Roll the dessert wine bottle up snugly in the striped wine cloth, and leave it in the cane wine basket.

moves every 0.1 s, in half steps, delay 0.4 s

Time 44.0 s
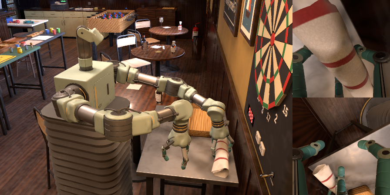C526 R532683479500600500469500595080t500452647i542524647m458524647e475616438 L596715537520598496595479478081t500538649i542466647m459466647e536647591

L494492502t500472490i494518500m503514500
Lt500472489i490521499m507519499
Lm510521499
L496492502
Li490521499
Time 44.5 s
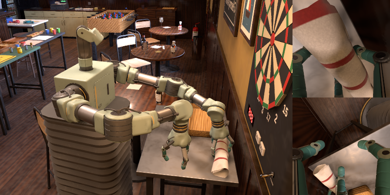C526 R532683479500600500469500595080t500452647i542524647m458524647e475616438 L596715537520598496595479478081t500536648i542464646m459465647e536647591

Lm510521499
Lt500471488i490521498m510521498
hold
Lt500471488i490520498m510521498
Li491520498
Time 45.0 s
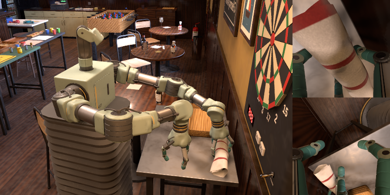C526 R532683479500600500469500595080t500452647i542524647m458524647e475616438 L596715537520598496595479478077t500537648i538467646m461466647e536647591

Lt500472489i491520498
Lm509520498
hold
hold
Li495518499
